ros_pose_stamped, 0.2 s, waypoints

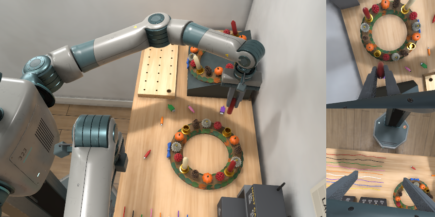R 413 -102 378, 0 0 -100, 0 100 0, 128. L 746 318 225, -1 1 -100, -100 1 1, 19. Base. Camera 578 -341 1091, -9 57 -82, 99 14 -1
right_pose: {position: {x: 0.4127, y: -0.1020, z: 0.3775}, orientation: {x: 0.000, y: -1.000, z: 0.001, w: 0.001}}
right_gripper: {position: 0.1280}
left_pose: {position: {x: 0.7464, y: 0.3176, z: 0.2245}, orientation: {x: 0.704, y: -0.710, z: -0.005, w: 0.002}}
left_gripper: {position: 0.0192}
base: {forward: 0.0000, left: 0.0000, turn_left: 0.000}

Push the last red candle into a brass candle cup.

right_pose: {position: {x: 0.4126, y: -0.1018, z: 0.3776}, orientation: {x: 0.000, y: -1.000, z: 0.000, w: 0.001}}
left_pose: {position: {x: 0.7598, y: 0.2981, z: 0.1745}, orientation: {x: 0.700, y: -0.714, z: -0.001, w: 0.000}}
left_gripper: {position: 0.0001}
base: {forward: -0.0002, left: 0.0002, turn_left: 0.000}
